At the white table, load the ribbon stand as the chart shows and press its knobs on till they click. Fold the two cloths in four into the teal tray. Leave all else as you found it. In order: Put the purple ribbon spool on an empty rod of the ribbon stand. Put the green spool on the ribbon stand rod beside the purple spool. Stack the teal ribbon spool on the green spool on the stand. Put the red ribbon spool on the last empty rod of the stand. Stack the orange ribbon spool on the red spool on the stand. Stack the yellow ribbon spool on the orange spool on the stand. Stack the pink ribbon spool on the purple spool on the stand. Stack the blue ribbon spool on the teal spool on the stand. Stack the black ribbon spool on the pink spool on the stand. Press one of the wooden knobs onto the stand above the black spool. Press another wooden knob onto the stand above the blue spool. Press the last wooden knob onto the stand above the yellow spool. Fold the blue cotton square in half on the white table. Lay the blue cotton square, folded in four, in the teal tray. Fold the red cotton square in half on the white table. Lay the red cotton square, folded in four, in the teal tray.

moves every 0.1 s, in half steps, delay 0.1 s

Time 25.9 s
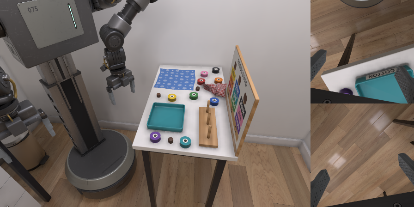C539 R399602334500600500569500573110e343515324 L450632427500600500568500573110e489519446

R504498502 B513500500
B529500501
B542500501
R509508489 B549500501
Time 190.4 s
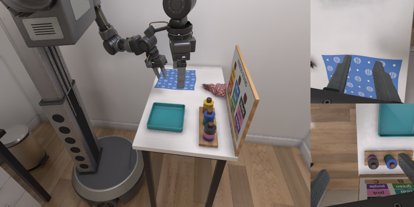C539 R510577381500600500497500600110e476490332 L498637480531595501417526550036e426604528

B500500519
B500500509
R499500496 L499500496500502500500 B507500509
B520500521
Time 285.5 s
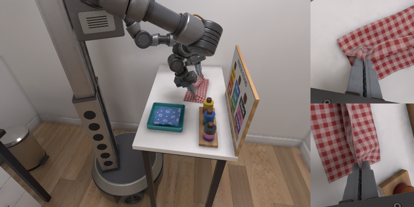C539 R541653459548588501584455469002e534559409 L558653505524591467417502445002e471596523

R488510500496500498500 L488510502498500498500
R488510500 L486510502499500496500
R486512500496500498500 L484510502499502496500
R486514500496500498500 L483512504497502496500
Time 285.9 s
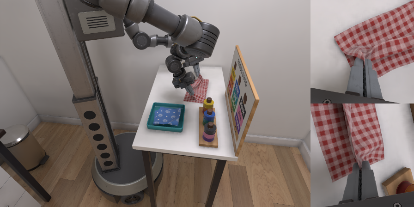C539 R538655459549587499583453470002e533561412 L555655505526590466417503445002e468598523

R486514500496500498500 L483514504
R486514500496502498500 L481514504499500496500
R484516500496502498500 L484512502499500496500
R484514500497500496500 L484512502499500496500
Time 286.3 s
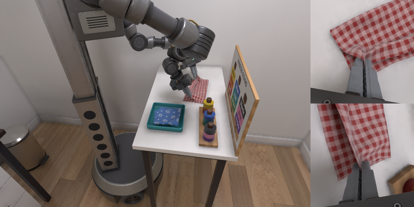C539 R535658459551586496582451471002e530565415 L551658506528589465416505445002e464600523

R486514502 L486514500499500496500
R488514500498502498500 L486512502499500496500
R490512499498502498500 L488510500499500496500
R490510501 L490510501
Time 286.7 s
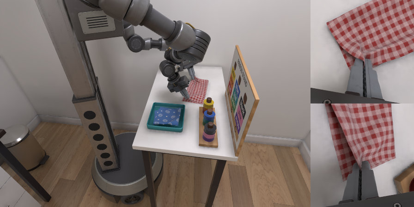C539 R532661459552585495581449471002e527568417 L548660507531588463417507445002e460602523

R494508501 L494506501500500498500
hold
R500500500
hold
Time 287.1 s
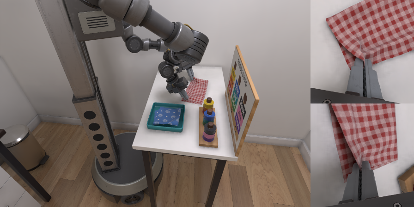C539 R531662459553585495581448471002e526569418 L547661507532587463417508445002e457602524

R500498500500500498512 L500500500500500500512
hold
hold
hold
hold
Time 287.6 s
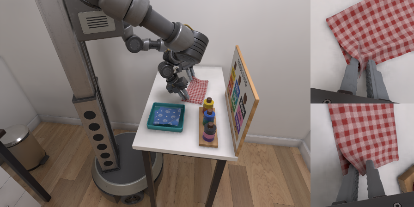C539 R531662459553584495580448471014e526570418 L547661507532587463417508445014e457602524

R496496500
R492490501 L498496502
R486484502 L496494503
R479480503500500500504e496500520 L493492505
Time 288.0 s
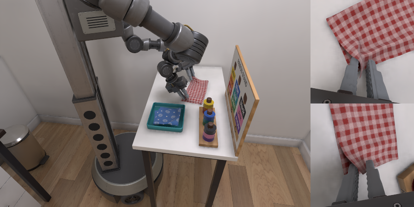C539 R530661459553584495580448471014e526570418 L547661507532587463417508445014e457602523

R477476505502506502500e502486532 L493488505e498500502
R483472508505512505507e514464548 L493486507
R495476507509518509500e523450539 L493486509
R507482507511526511503e526452519 L491484509500500500503
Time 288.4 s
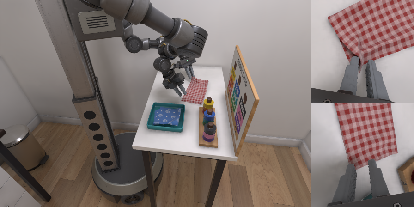C539 R526656461551586495580451465021e526567424 L546659508532587464417508445014e456603523

R513486508513530512500e526458503 L489482509
R513486508515530512504e525460497 L487482508502500498500e494502499
R513486510514530514500e522468487 L487484508504502497500
R513486512514530514503e519478476 L485486510505504495500
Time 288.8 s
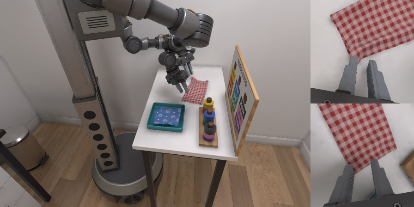C539 R529652462542591494574462445028e532558427 L543655510533587464417510446017e455603522

R513486512515530512500 L483486510505504493500
R513486510517530512503 L483486508507504493500
R513486510517530512500 L483486506507504493500
R515486510515530512500 L485486506507504491503
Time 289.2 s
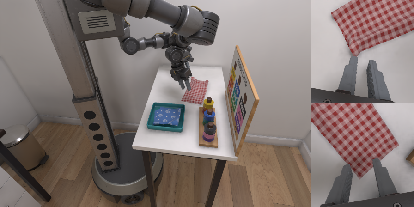C539 R532650464532595496562476426034e535554421 L540652512537587467416516449017e451604521

R516492514511530511500 L483486508505504491500
R518498516509532511503 L483488510505504491500
R518502518507534509500 L485488508507502493500
R520504517505534509500 L483488508507502493500
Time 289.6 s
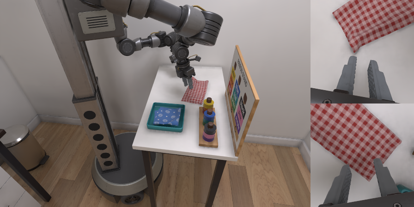C539 R535648467523597497545486412037e536553418 L536649514541586470416524452020e445605521

R522504517505534509500 L483486508507504493500
R522504517505534509500 L483486508507504491500
R520504519505534509500 L483486508507504491500
R520504521505534507504 L483486508507504493503
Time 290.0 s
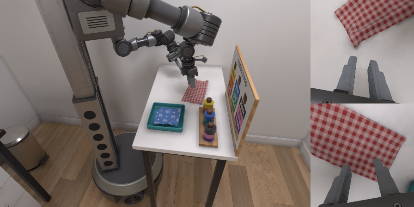C539 R540649471516599495522492403037e535554420 L533646516546585474416531455020e439606522

R520504521507536507500 L483486508507504493500
R520506519507534509505 L483486508507504491500
R522504517505534509500 L483486508507504491500
R522504519505534509500 L485486508507504493500e470502516
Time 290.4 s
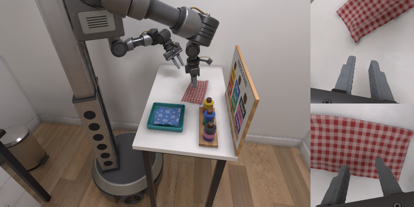C539 R544650475509600497497497400042e534555422 L529643518550583477417539460023e433607523

R520504519505532507500 L485488506505504493500e472502515
R518504518505528507500 L487488506505502493500e472502511
R512502514503522504503 L487490504505502495500
R511502511503518504500 L490492503504502497500
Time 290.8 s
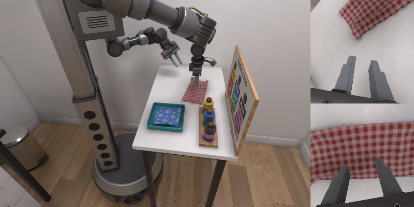C539 R548651479503600499475499403045e533556426 L526640519554581479418545463023e427607526

R509502507502514502500 L494494503502502496500
R507500505502510502500 L496496503
R503500504502506502500 L498498504500500498500
hold
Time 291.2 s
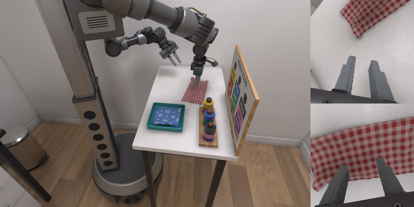C539 R550651480501600500466500406045e532556429 L525639520556581480419547465023e424607527

hold
hold
R500504498
R498508500
R496512500
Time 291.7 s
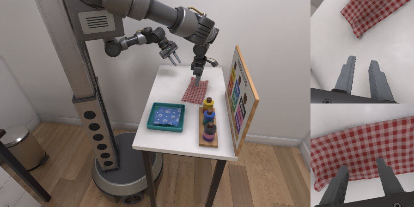C539 R550652480500600500465500406045e532557429 L525639520556580480419547465023e424607527

R496516500500502500500
R496522500
R496526501
R494528501
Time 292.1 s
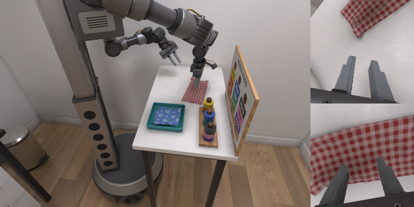C539 R549655480500600500465500406045e530558430 L525639520556580480419547465023e424607527

R496528500500502500500
R498524500
R498520500
R498516500
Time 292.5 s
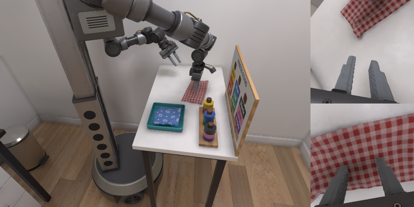C539 R548661480500600500464500407045e528561432 L525639520556580480419547465023e424607527

R500510500
R500504500
R500502500
hold
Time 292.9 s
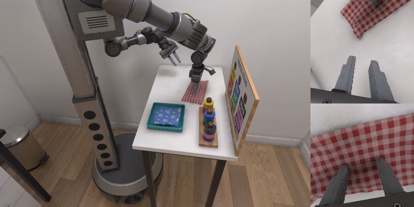C539 R548663481500600500464500407045e526563433 L525639520556580480419547465023e424607527

hold
hold
R500502500
R500504500
R500506500
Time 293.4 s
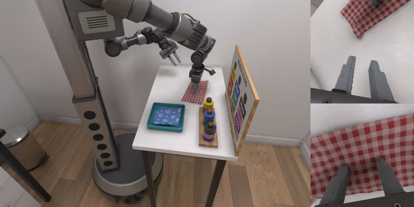C539 R548664481500600500464500407045e526563433 L525639520556580480419547465023e424607527

R500506500
R500506500
R500506500
R498506500500500500497
